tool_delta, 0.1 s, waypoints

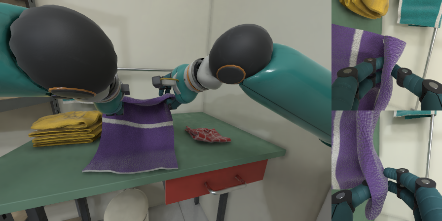R -2 37 366, -42 30 85, -14 -95 27, 0, tips 0 -10 143, 12 3 145, -12 4 145. L -145 51 327, -26 31 91, -9 -95 30, 0, tips 0 11 143, 12 -5 146, -12 -5 146. Base. Head -14 14. Camera 1087, 0 24 97, 100 0 0

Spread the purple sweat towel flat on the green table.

R492484536499500500500t500515492i500487493m500486493 L497488543499500500500t500483492i500515493m500514493 B500500500 E502501
